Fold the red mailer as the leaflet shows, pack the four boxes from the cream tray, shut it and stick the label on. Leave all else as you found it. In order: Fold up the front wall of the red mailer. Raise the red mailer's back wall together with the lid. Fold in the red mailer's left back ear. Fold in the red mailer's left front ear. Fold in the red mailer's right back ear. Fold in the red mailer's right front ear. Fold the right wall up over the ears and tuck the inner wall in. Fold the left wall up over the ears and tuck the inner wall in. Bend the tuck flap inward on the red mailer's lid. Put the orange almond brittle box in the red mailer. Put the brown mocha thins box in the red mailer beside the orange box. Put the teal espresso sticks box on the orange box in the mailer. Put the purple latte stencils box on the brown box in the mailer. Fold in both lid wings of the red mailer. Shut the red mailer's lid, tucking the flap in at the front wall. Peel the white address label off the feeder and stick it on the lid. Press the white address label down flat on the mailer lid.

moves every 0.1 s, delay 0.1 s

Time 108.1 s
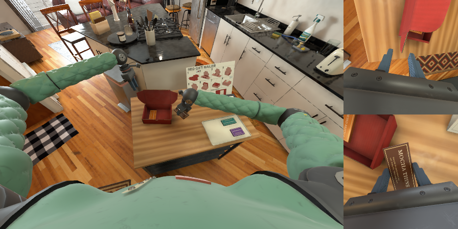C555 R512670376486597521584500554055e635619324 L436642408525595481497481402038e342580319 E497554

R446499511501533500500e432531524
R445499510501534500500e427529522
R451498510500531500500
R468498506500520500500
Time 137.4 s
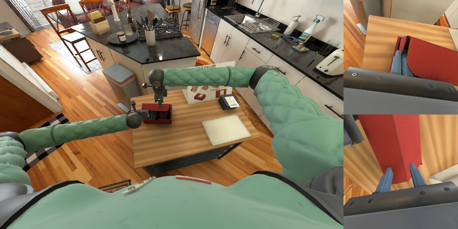C555 R482645375500599510502490599041e607583359 L450664377500559581600495503002e334611287 E497554

hold
hold
R501504498
R501509498
R501512498
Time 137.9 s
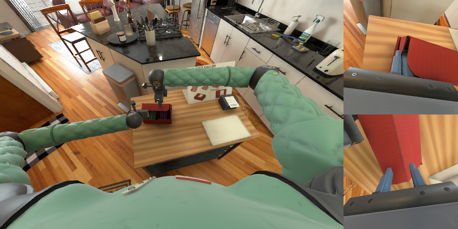C555 R482646375500599510503490599041e607584358 L450664377500559580600495503002e334611287 E497554

R501510498501500501500 L501498499501500500510
R501506498 L501498498501501500500
L501496497501502501517
R501502499 L500492492499503502500
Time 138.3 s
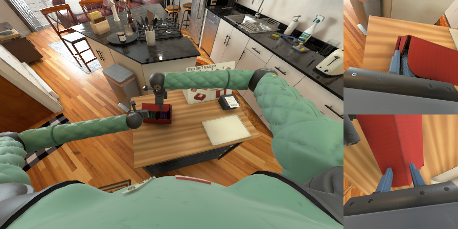C555 R482650375500599511503489599041e608586358 L449664377501559581600496502012e334611287 E497554

L498488489498504503500
L487484489498507505500e484475495
L476483492496510508503
L470486505490509507500
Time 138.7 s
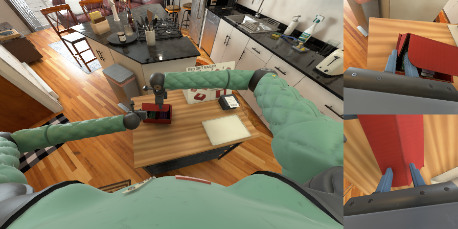C555 R482650375500599511503489599041e608586358 L447661373503560580600501496019e330606285 E497554

L473493519484505505505
L479499534477499501500
L486503542472494499505e514483540
L492504547468491498500e523487551
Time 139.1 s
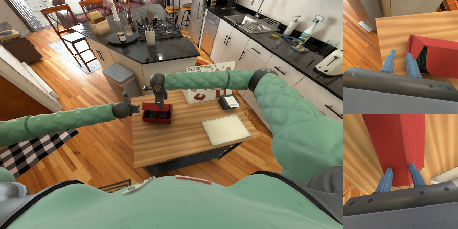C555 R482651375500599511503489599041e608587358 L436658380504575566599506487027e325593287 E497554

L497506545468492498510e530493554
L505511542467494499500e540500559
L513516537467497501511
L523519534467499501500
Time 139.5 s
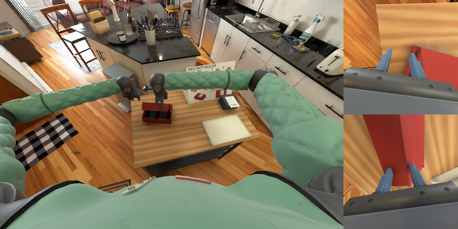C555 R482650375500599511503489599041e608586357 L434661399501596526600500497042e335589306 E497554

L529521528470500501518
L541522515475500501500
L550522500481500501517e562520540
L558523491484500501500e562521534
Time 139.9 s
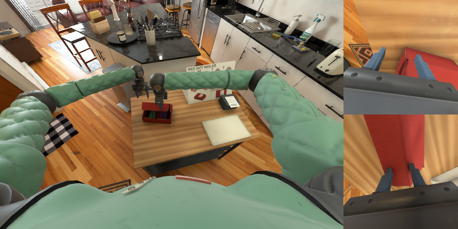C555 R482650374500599511503489599041e608586357 L445670411500599484600500498071e359594328 E497554

L558523489485500500500e562522529
L547519487490500500500
L534515485
L524511484499500500500
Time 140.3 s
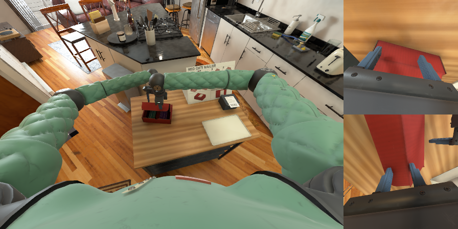C555 R482650374500599511503489599041e607586357 L467680407500593463600500498088e379602339 E497554

R500500499500500499505 L521509484500500500503
R500507499502500499500 L514505489
R500515500505500500503 L506504494
R500521499507500500500
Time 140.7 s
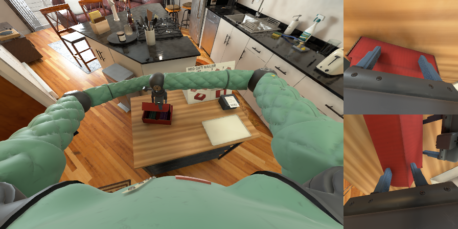C555 R482651374501599512503488599046e606587357 L475684402498593463600501497091e384605340 E497554

R500521497507500500500
R500521497507500500500e498509498
R501521498507500500504
R501522499506500500500
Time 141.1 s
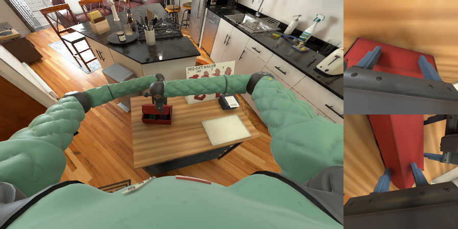C555 R482660374501598520503480598048e606590356 L476685402499593463600500498091e383606339 E497554

R501523498504500500511
R501522500
R500521500
R500515499
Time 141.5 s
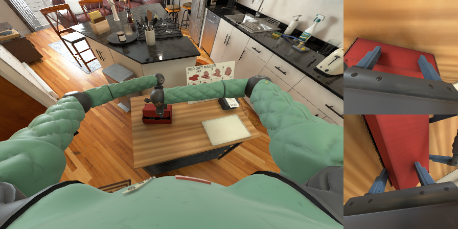C555 R482670374501596527503473596064e605596354 L476685402499593463600500498091e383606339 E497554

hold
hold
hold
R501506495493500500513
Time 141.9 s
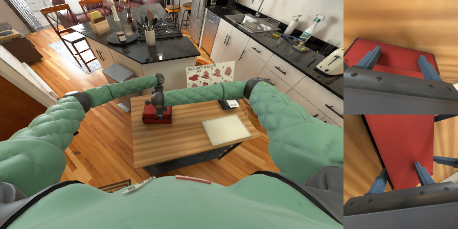C555 R482672373501596527503473596064e605597354 L476685402499593463600500498091e383606340 E497554

R500510490487500501518
R500512490488500501500
R500511492491500500500
R500509495494500500500
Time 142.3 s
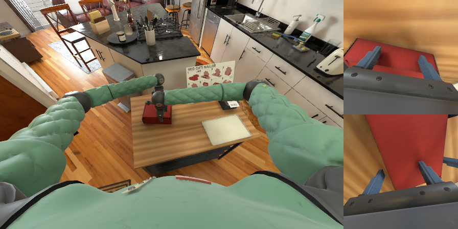C555 R482676371500599515503485599082e605599353 L476685402499593463600500498091e383606339 E497554

R500507496495500500500
R500504497
R500500498
R500494498e498497502
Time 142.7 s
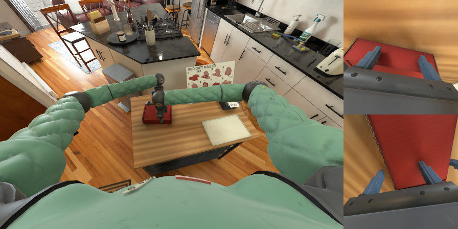C555 R482678370500600510502490599082e605600353 L476685402499593463600500498091e383606339 E497554

R500487498e499493503
R500481499e500491504
R502479499501500500475 L500497499500500500484
R507475500506500500500 L499487505
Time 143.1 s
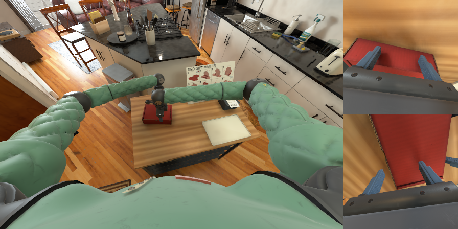C555 R482673370500600509502491600082e605598353 L476685401499593463600500498091e383606339 E497554

R514470502511500500460 L499476511500500500465
R525473502513500500478 L502469510499500500500
R536479503513499500495 L506469504498500500468e511488511
R551488504513498500500 L510467499497500500500e512487512
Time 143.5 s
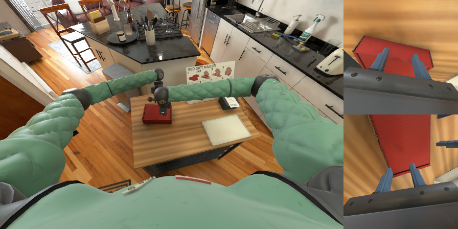C555 R491662371500596526502474596037e616590352 L476674405500592461600499498035e384601342 E497554

R562495505513498500500 L510469497496500501500
R571500505513498501500e565486464 L508480497
R573501506512497501497
R572502505512497501500
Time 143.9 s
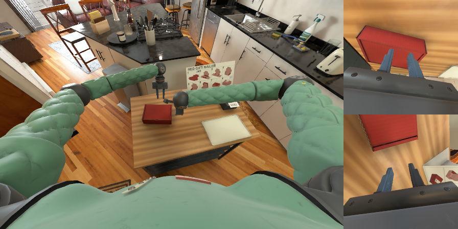C555 R518661374497590543499457590034e642584337 L479666405499591458600500498034e385598344 E497554

R571502505512497501500
R571502505512498500500e557486445
R572502506513498500496e552483443
R572501506513497501500e548482439
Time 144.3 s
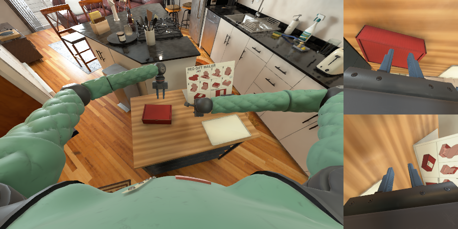C555 R544662376495583556497444583030e661580320 L478666405499591458600500498034e384598344 E497554

R573501505512497501500
R571501505512497501500
R572502505513497501497
R570501505513497501500
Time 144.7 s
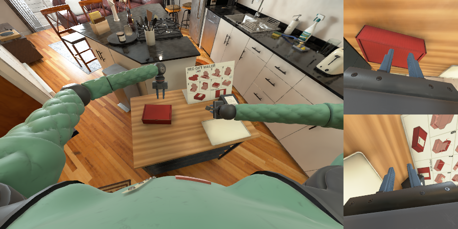C555 R574664379491571570494430571027e680573292 L478666405499591458600500498034e384598344 E497554

R571500505512498500500e520482450
R571500504512498501500e516481455
R572500505513497501496
R571501504512497501500
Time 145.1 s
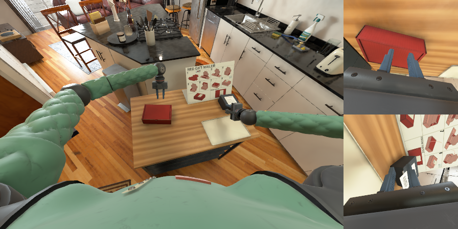C555 R604664382488558581493418557023e690565269 L478666406499591458600500498034e384598345 E497554

R566501503511498500500
R544500501508498500500
R517498500
hold
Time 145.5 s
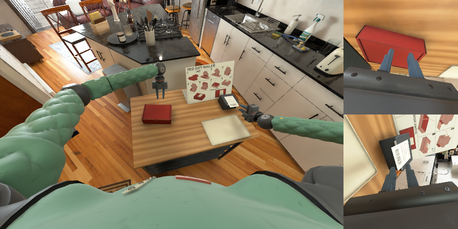C555 R626665383484547587492412546023e692560255 L477666406499591458600500498034e384598345 E497554

L498499499
hold
hold
R498498499 L499498498
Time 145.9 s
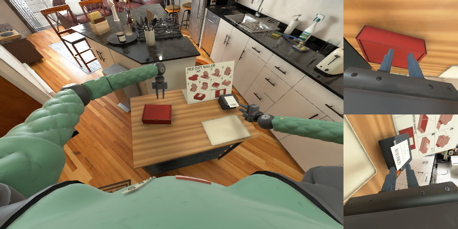C555 R627665383484547587492412546023e693559255 L477666406499591458600500498034e384598345 E497554

R497498499 L498498498
hold
hold
L499499499
hold
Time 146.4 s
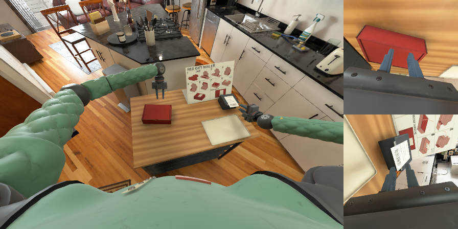C555 R626665383484547587492412546023e693560255 L477666405499591458600500498034e383598344 E497554

R498501501
R496510508500501500500
R493518514
R493516518500501500500
R494510518
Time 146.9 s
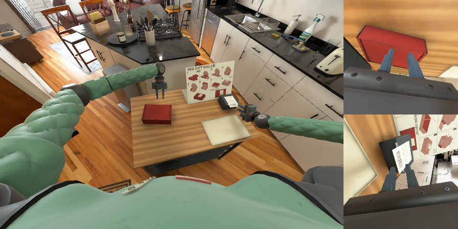C555 R625669387485547587492412546023e692563260 L477666406499591458600500498034e383598345 E497554

R496503517
R497500513500500500492
R498498507
R499497504500500500485
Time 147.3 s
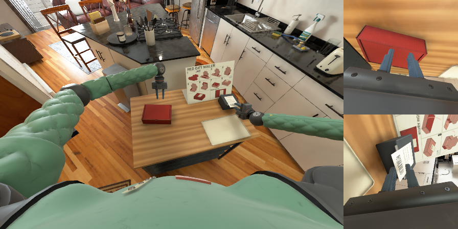C555 R623673393485547587493412546023e690567266 L477666405499591458600500498034e383598344 E497554

R499497500
R499496499500500499493
hold
R499496499500500500500
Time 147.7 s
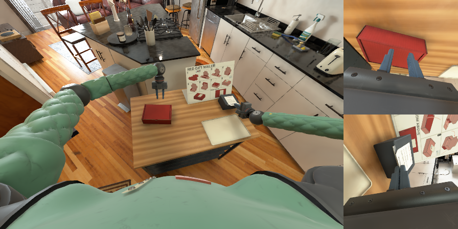C555 R623672395486547587492412546000e690567266 L477666405499591458600500498034e383598344 E497554

R498489500
R498483502
R498479505
R498477506
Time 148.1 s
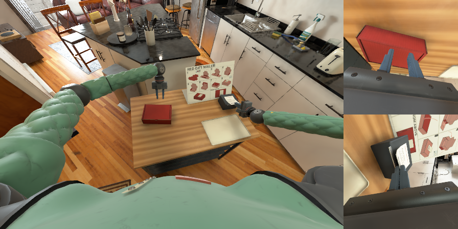C555 R623669395486547587492412546000e690566265 L477666405499591458600500498034e383598344 E497554

R498474505
R498469504
R499463500
R500462498
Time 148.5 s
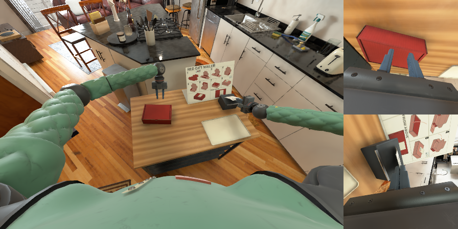C555 R622659398485547587492412546000e691562263 L477666405499591458600500498034e383598344 E497554

R500476497
R499490498
hold
R499499500
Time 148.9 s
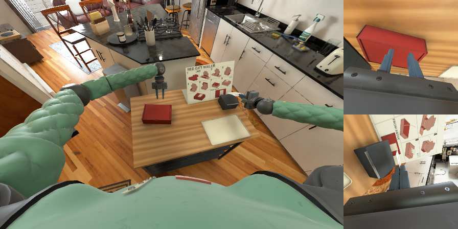C555 R622649398485547587492412546000e692559259 L477666405499591458600500498034e383598345 E497554

hold
R498498498
R479498496499501500500e496505518
R452499494497502500500e493509532
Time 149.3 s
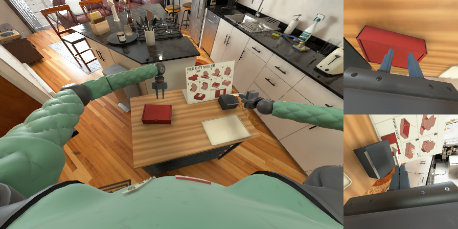C555 R622649398485547587492412546000e692559259 L477666405499591458600500498034e383598344 E497554

R432498493496502499500e489514544
R427500491495503499500e485518550
R427500491495503499500e482520553
R428499491495503500500e478519557
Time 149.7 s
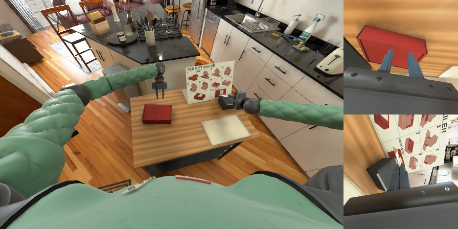C555 R599649395488552585494414551000e689563273 L477666406499591458600500498034e383598344 E497554

R429499491495503500500
R429499490495502499500
R428500490495502499500
R430499491495503500500e459521563
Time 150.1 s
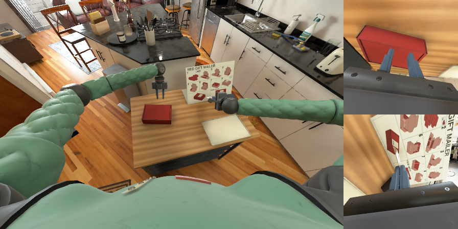C555 R570650392492558581495418557000e679571295 L477666405499591458600500498034e384598344 E497554

R429499491495503500500e453522563
R429499491496503499500e448522562
R429500491495502499500e443523558
R429499491495502500500e439521555
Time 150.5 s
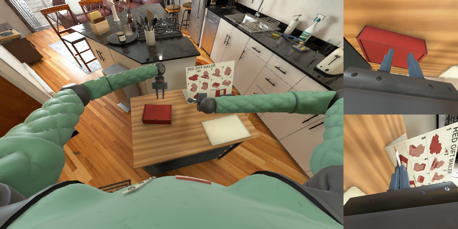C555 R541650388495563577497423563000e662580319 L478666405499591458600500498034e384598344 E497554

R428499490495503500500e435523551
R430499490496503499500e433522546
R428499491496503499500e429520543
R429500491495502500500e429519536
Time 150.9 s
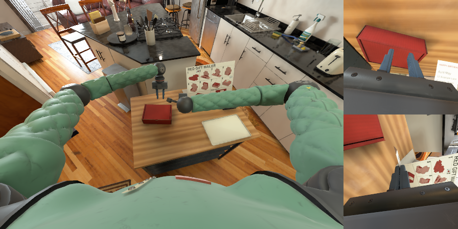C555 R512650384499568573499427568000e636589340 L478666405499591458600500498034e384598344 E497554

R428500490495502500500e428519531
R429499490495503500500e426517527
R450499492
R477498496
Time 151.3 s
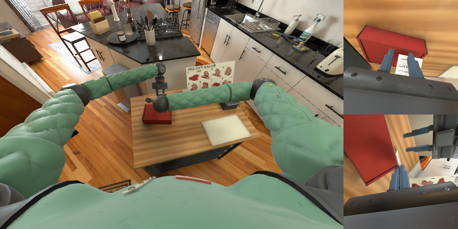C555 R483651381502573568502432573000e607597353 L478666405499591458600500498034e385598344 E497554

R499498499500500500500
L503498499500500500500
hold
R501506498 L500499499
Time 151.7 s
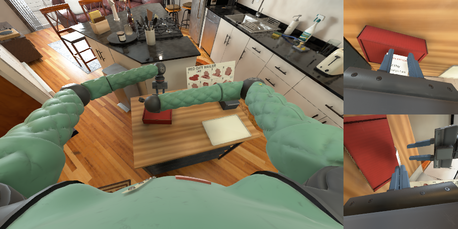C555 R478650380502574567502433574000e601598355 L479666405499591458600500498034e385598344 E497554

R502515497
R502519495
R501517492
R501515489
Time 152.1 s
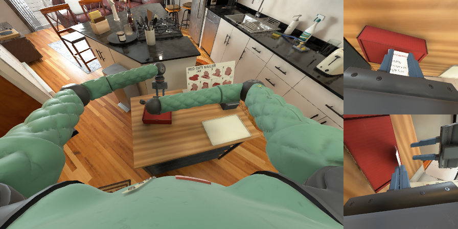C555 R478655380502574567502433574000e601601354 L478666405499591458600500498034e385598344 E497554

R501513489
R500512489
R500513488
R500516489499499500500e499507497 L501501489
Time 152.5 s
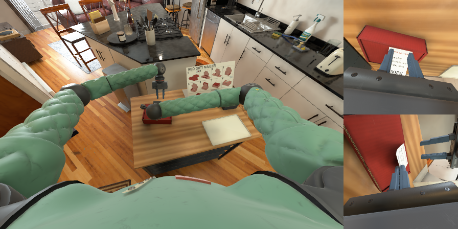C555 R478662375502574567502433574000e600606352 L478666405499591458600500498034e385598344 E497554

R500518489e499508496 L501506476500501500500
R500518491500500500500e498509496 L501509469
R500517493 L501510470
R500511496 L501513476
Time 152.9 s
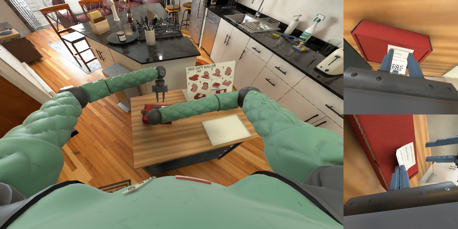C555 R478669372502575567502433575000e600609350 L479668397499591458600500497034e381600341 E497554

R501504498 L501515482
L500514491
R501501500499500500510 L500512496
R501501500499500500508 L500507499
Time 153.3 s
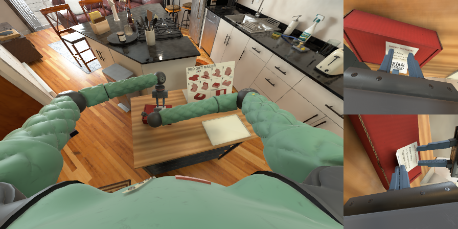C555 R478672371502574567502433574000e600610350 L479675390499591458600500497034e379605338 E497554

hold
hold
R501499501500500500505
hold
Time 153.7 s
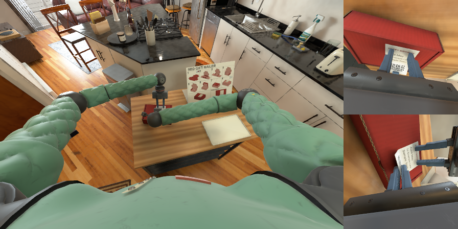C555 R478673371502574567502433574006e600610350 L479676390499591458600500497034e379605338 E497554

hold
hold
R500497499
R500494493496500501500
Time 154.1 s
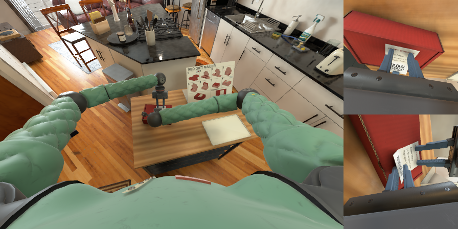C555 R478673372502574567502433574012e600610350 L479676390499591458600500497034e379605338 E497554

R500491486489500501497
R501491489488500501500
R500493501491500500494
R501497515495500500500
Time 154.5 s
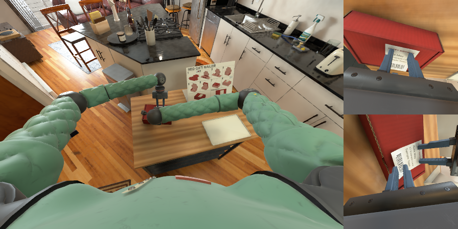C555 R478671368501581558502442581009e601610350 L479676390499591458600500497034e379605338 E497554

R501498525498500500495
R502502528e501491504
R502504527
R502507525
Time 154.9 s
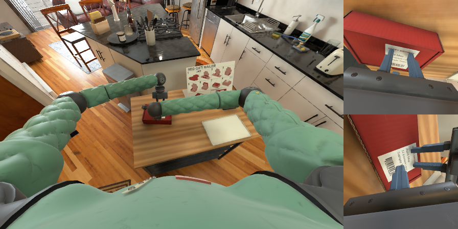C555 R478670377501584554502446584000e602607351 L479676390499591458600500497034e379605338 E497554

R501509522
R501508514
R500505505
R501504499
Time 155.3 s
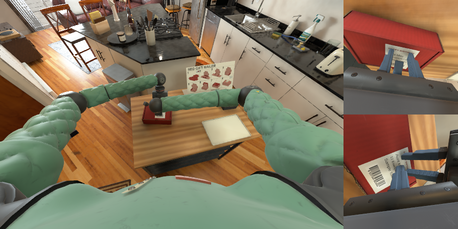C555 R479674386501584554502446584000e602607351 L479676390499591458600500497034e379605338 E497554

R500504497
R501503493
R500501489
R500502484
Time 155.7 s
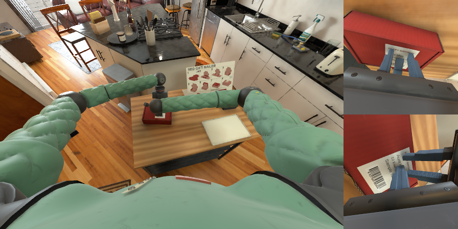C555 R479676385501584555502445584000e602608351 L479676390499591458600500497034e379605338 E497554

R500502483
R500502482
R500501482e498503499
R500501482e498502500
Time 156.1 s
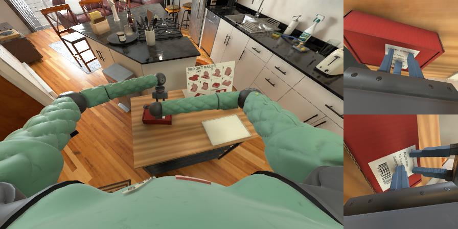C555 R479676380501583555502445583000e602610350 L479676390499590457600500497034e379605338 E497554

R500501483
R500501483
R500501483
R500501487
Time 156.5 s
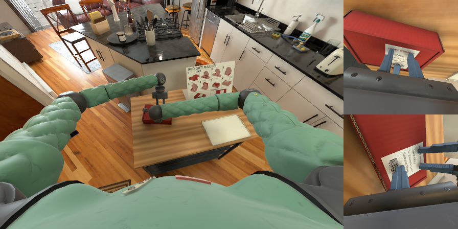C555 R478676373501583555502445583000e601611349 L479676390499590457600500497034e379605338 E497554

hold
hold
hold
R502490497 L500489499
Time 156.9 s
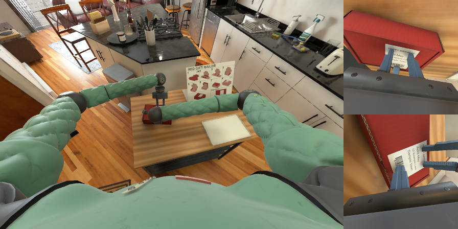C555 R478676371501583555502445583000e601611349 L479676390499590457600500497034e379605338 E497554

R505479496498500500511 L498476499501500500504
R513472499497500500500 L485469498505500500500e483483498
R521472500497500500524 L471471496508500500508
R528473501496500500500e529479498 L459473495511500500500
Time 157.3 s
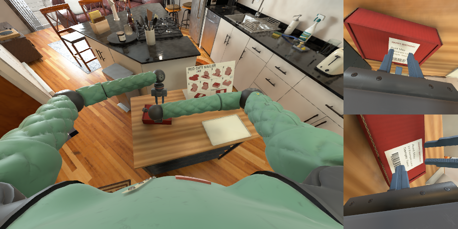C555 R481670370501585553502447585008e604608349 L476668389499592460600500497034e375601337 E497554

R532473501496500500513e533478496 L453475495512500499512
R534473503495500500500e535478494 L451476496512500499500
R535474503495500500513e535480491 L451476496512500500504
R536473503495500500500e535478490 L451475497513500500500
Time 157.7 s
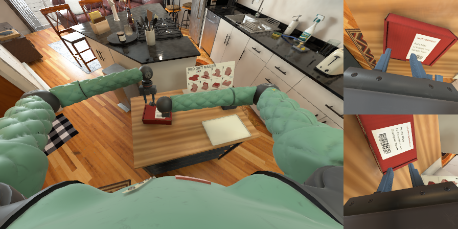C555 R495658372501588547502453588047e622597347 L455657388500597478600499497050e351590324 E497554

R533475502495500500500 L455477496512500500500
R521484501 L472485497507500500500
L490493498
hold
